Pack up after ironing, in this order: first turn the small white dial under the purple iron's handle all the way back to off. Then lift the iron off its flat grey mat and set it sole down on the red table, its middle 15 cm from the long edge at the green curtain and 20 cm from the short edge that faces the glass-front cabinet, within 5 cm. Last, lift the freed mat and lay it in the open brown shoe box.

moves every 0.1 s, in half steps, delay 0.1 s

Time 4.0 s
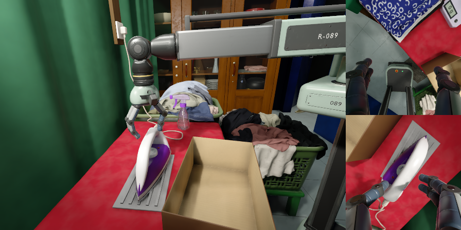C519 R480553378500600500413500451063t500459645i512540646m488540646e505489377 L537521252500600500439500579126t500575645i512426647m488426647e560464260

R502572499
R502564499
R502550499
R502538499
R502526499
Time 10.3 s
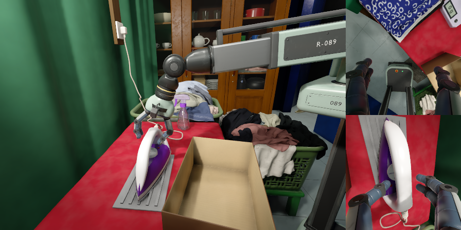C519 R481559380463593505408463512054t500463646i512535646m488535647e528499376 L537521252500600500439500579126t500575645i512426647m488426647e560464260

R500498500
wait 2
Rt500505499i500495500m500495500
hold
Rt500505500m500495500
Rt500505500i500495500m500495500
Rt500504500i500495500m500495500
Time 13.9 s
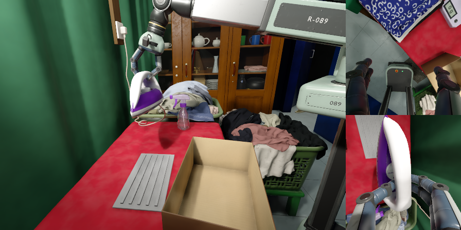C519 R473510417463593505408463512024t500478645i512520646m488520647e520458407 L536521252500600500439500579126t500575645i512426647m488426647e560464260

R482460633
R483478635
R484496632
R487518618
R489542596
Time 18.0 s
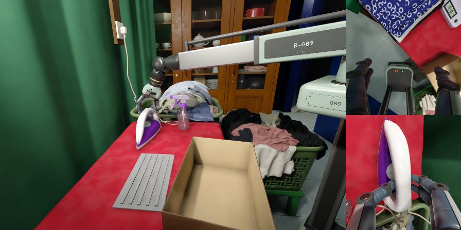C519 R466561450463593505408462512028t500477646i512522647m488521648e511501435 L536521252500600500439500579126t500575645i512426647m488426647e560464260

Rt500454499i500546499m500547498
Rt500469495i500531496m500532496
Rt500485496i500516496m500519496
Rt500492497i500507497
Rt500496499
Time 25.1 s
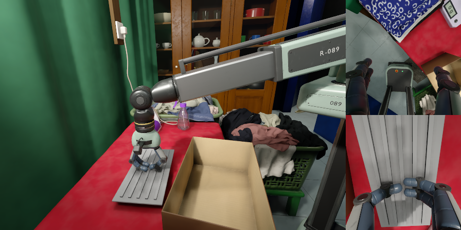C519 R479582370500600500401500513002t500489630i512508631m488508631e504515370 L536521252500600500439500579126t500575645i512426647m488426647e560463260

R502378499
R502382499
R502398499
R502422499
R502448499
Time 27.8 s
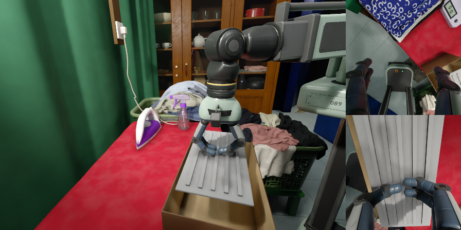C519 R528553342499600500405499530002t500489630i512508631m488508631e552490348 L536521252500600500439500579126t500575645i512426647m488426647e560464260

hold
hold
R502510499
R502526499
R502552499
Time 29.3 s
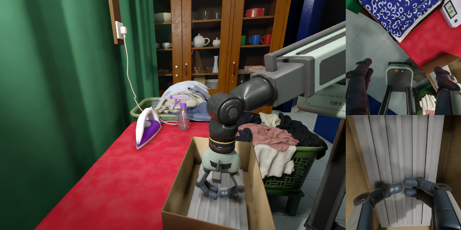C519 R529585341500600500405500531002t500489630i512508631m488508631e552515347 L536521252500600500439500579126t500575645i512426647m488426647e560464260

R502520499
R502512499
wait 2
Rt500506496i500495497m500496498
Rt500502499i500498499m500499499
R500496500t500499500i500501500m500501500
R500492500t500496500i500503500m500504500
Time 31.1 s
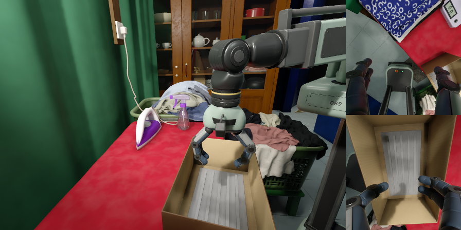C519 R529555341500600500405500531059t500461638i512538639m488537639e554494348 L536521252500600500439500579126t500575645i512426647m488426647e560464260

R502410499
R502434499
R500462500
hold
hold
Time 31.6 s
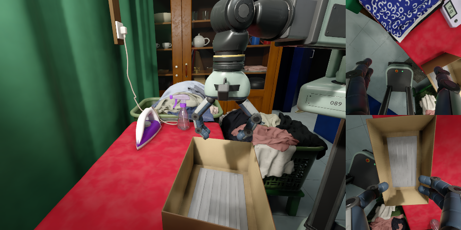C519 R530539341500600500405500531059t500461638i512538639m488538639e554480348 L536521252500600500439500579126t500575645i512426647m488426647e560464260

hold
hold
hold
hold
hold
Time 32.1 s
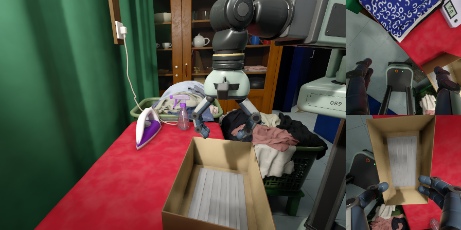C519 R529539341500600500405500531059t500461638i512538639m488538639e553480348 L536521252500600500439500579126t500575645i512426647m488426647e560464260

hold
hold
hold
hold
hold
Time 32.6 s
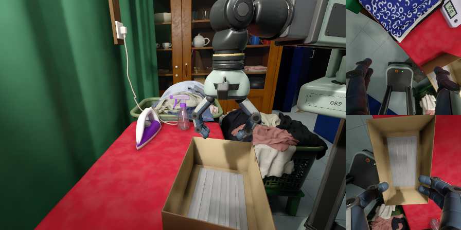C519 R529539341500600500405500531059t500461638i512538639m488538639e553480348 L536521252500600500439500579126t500575645i512426647m488426647e560464260

done
